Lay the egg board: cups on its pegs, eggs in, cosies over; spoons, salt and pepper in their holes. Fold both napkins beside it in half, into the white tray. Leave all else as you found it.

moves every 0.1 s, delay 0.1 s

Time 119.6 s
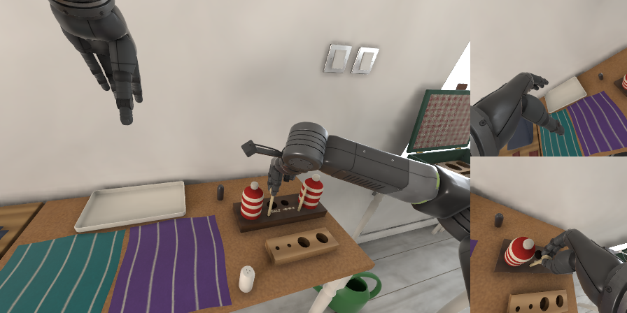C531 R534586353500600501511499599001t515539625i524556626m507554626r490543556l478542551e606550301 L459523327500600500533500405096t515512623i521394624m504394625r487393622l472396602e414510256 E481519

hold
hold
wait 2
R500498498
R500499497
R500500498
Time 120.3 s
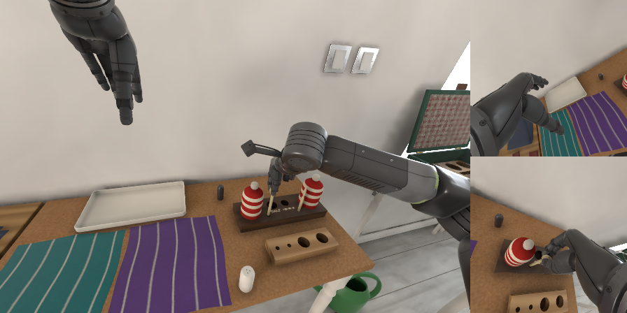C531 R534586353500600501511499599001t516539625i524556626m507555626r490543556l478542551e606550301 L459523327500600500533500405096t515512623i521394624m504394625r487393622l472396602e414510256 E481519

R499501499
R499502499
R499503498
R500503498
R500503499
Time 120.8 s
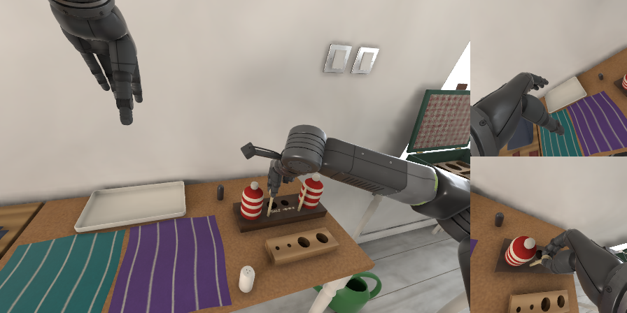C531 R534588353500600501511499599001t516539625i524556626m507555626r490543556l478542551e606551301 L459523327500600500533500405096t515512623i521394624m504394625r487393622l472396602e414510256 E481519

R499504499
R499505498
R499504497
R499504498
R499504498
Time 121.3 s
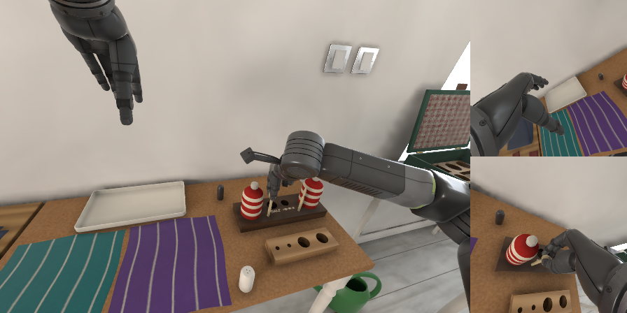C531 R534590352500600501511499599001t516539625i524556626m507555626r490543556l478542551e606552301 L459523327500600500533500405096t515512623i521394624m504394625r487393622l472396602e414510256 E481519

R499504498
R500504498
hold
R499498499
R499498499
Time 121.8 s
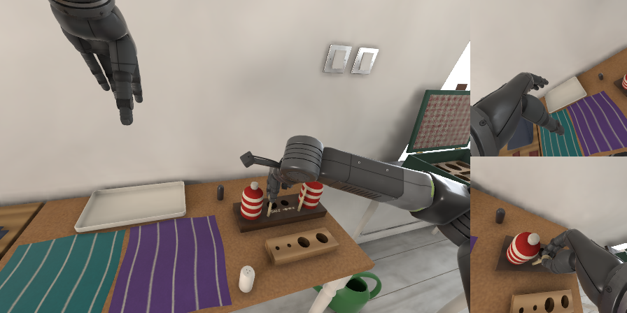C531 R534592352500600501511499599001t516539625i524556626m507554626r490543556l478542551e606553301 L459523327500600500533500405096t515512623i521394624m504394625r487393622l472396602e414510257 E481519

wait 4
Rt501510496i499495498m499494497
Rt500504499i500498499m500497499
Rt500499500i500501500m500501500
Rt500499500
Rt500499500i500502500m500502500
Rt500498500i500503500m500502500
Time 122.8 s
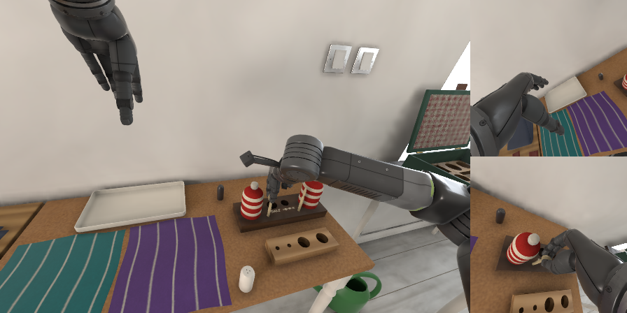C531 R534592352500600501511499599005t515537625i524558626m507556626r490543556l478542551e606553301 L459523327500600500533500405096t515512623i521394624m504394625r487393622l472396602e414510256 E481519

Rt500495500i500505500m500505500
Rt500492500i500508500m500509500r500499502l500499501
Ri500505500r500498506l501498505
Ri500502500m500504500r500498505l500498504
Rr500497504l500499503
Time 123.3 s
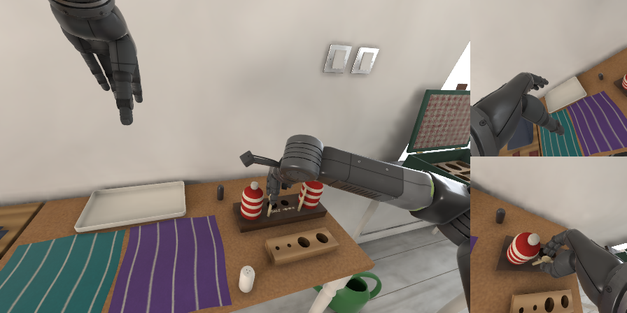C531 R534592352500600501511499599021t515529625i524565626m507565626r490541561l479540555e606553301 L459523327500600500533500405096t515512623i521394624m504394625r487393622l472396602e414510256 E481519

Rr500498503l500499505
Rr500499503
hold
Rr500500502
Rr500501501
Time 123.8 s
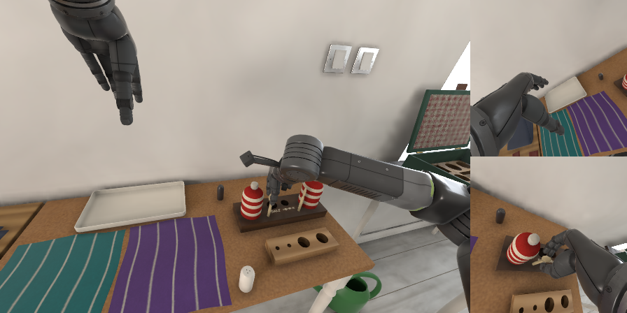C531 R534592352500600501511499599021t515529625i524565626m507565626r490540565l478539559e606553301 L459523327500600500533500405096t515512623i521394624m504394625r487393622l472396602e414510256 E481519

Rr500501501
Rr500501501
R500497499t500497500i500503500m499503500
R500492499t500492500i500509500m499508500
R499485499t500486500i500514500m500514500
R499478498t500487500i500513500m500513500
R499472496t500491499
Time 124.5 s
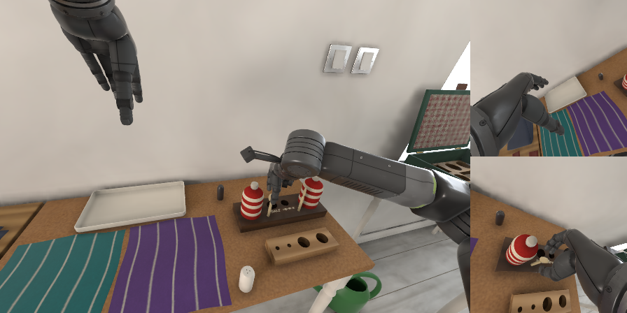C531 R534587352500600501511499599046t515517625i524578626m506578626r490540566l478539560e606551301 L459523327500600500533500405096t515512623i521394624m504394625r487393622l472396602e414510256 E481519

R498467491500498500500m500504499
R496471487500495500500
R495481486500490500500
R495493487500486500500
R494498486500484500500
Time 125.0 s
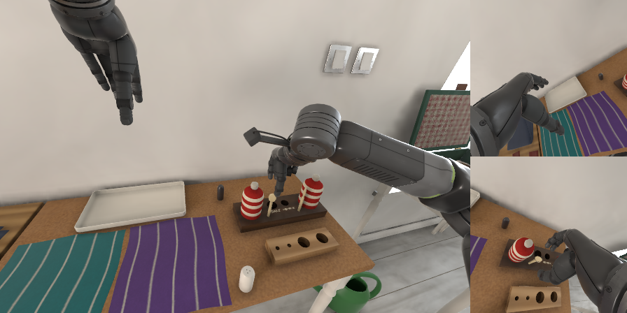C531 R532576347499600501499499600054t515513624i524581626m506582625r490540566l478539560e607548300 L459523327500600500533500405096t515512623i521394624m504394625r487393622l472396602e414510257 E481519

R493500484500483500500
R492501481500483500500
R492501481500483500500e509500492
R492501481500484500500
R492501481500484500500
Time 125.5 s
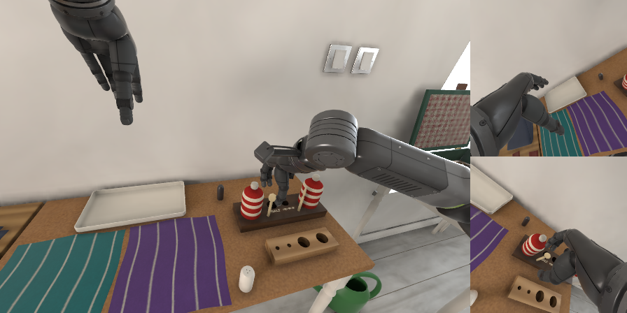C531 R529577339499600501470499595054t515513624i524581626m506582625r490540566l478539560e611549297 L459523327500600500533500405096t515512623i521394624m504394625r487393622l472396602e414510257 E481519

R491501480500483500500
R491501481500483500500
R492501481500483500500
R492501481500484500500
R491501480500483500500
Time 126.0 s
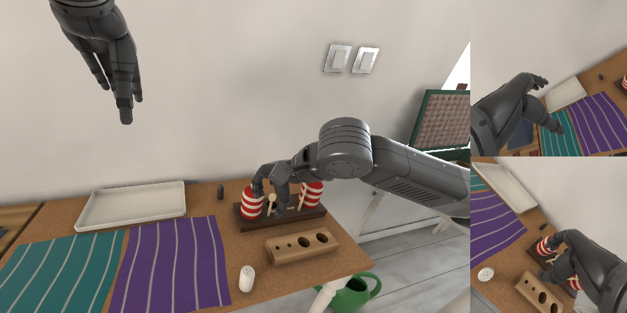C531 R525578330500600501444499583054t515513624i524581626m506582625r490540566l478539560e614551294 L459523327500600500533500405096t515512623i521394624m504394625r487393622l472396602e414510257 E481519

R491501480499483500500
R492501480499483500500
R492501481500484500500
R492501482500484500500
R492502483500483500500
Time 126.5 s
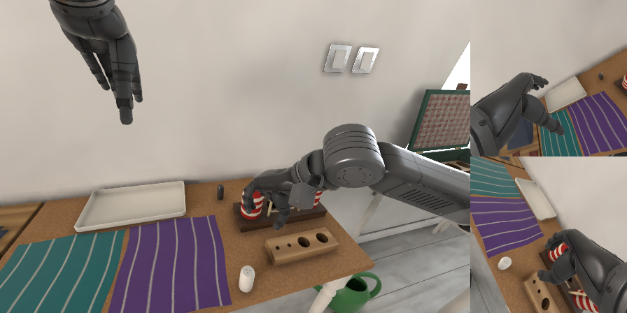C531 R521579321500600500423499563054t515513624i524581626m506582625r490540566l478539560e615552293 L459523327500600500533500405096t515512623i521394624m504394625r487393622l472396602e414510257 E481519

R493502484500483500500
R493503485500484500500
R493505484500485500500e501499499
R492512481500486500500e502502499
R490523477500487500500
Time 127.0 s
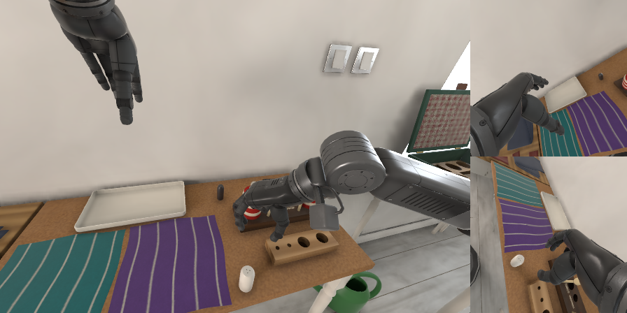C531 R518582313500600501408499540054t515513624i524581626m506582625r490540566l478539560e615552293 L459523327500600500533500405096t515512623i521394624m504394625r487393622l472396602e414510257 E481519

R490534477499489500500
R492537482499492500500
R495537488500495501500
R498532494
R499527497
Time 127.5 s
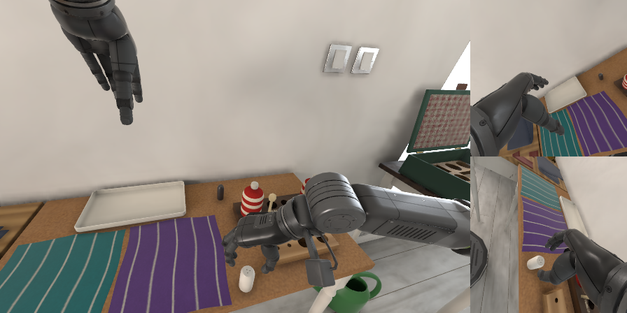C531 R514600305499600500404499528054t515513624i524581626m506582625r490540566l478539560e616559293 L459523327500600500533500405096t515512623i521394624m504394625r487393622l472396602e414510257 E481519

R500520499
R499513499
hold
hold
hold
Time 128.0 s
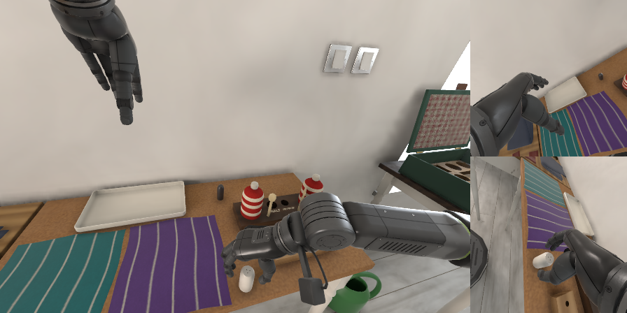C531 R514607305499600500404499528054t515513624i524581626m506582625r490540566l478539560e616561292 L459523327500600500533500405096t515512623i521394624m504394625r487393622l472396602e414510257 E481519

R500499499
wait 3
Rt500506500i500496499m500496500
Ri500495499
Ri500495500m500495500
Rt500504500i500496500m500495500
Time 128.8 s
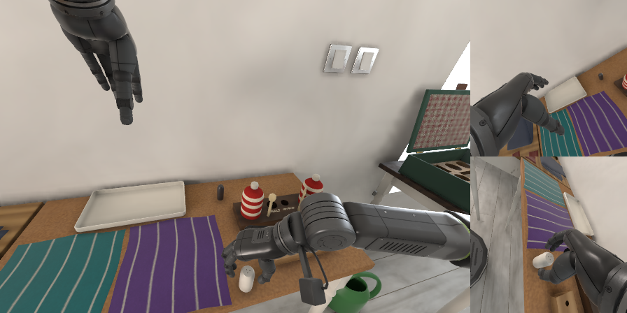C531 R514607305499600500404499528045t515517624i524577625m506578625r490540566l478539560e616561292 L459523327500600500533500405096t515512623i521394624m504394625r487393622l472396602e414510257 E481519

Rt500503500i500496500
Rt500503500i500496500m500496500
Rt500503500i500496500m500496500
Rt500503500i500496500m500496500
Rt500504500i500496500m500496500
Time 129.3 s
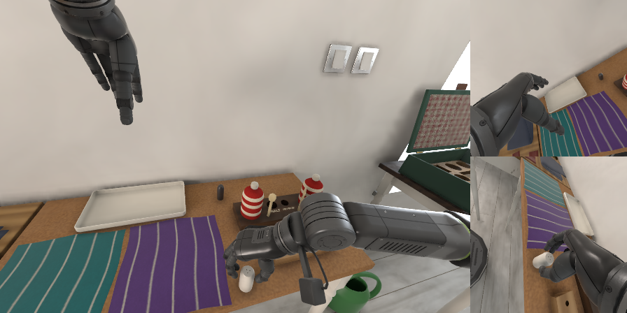C531 R514607305499600500404499528034t515522624i524571625m506572625r490540566l478539560e616561292 L459523327500600500533500405096t515512623i521394624m504394625r487393622l472396602e414510257 E481519

Ri500496500m500496500
Rt500504500i500496500m500496500
Rt500501500i500496500m500496500
Rt500499500i500501500m500495500
Rt500505499i500499500m500499500
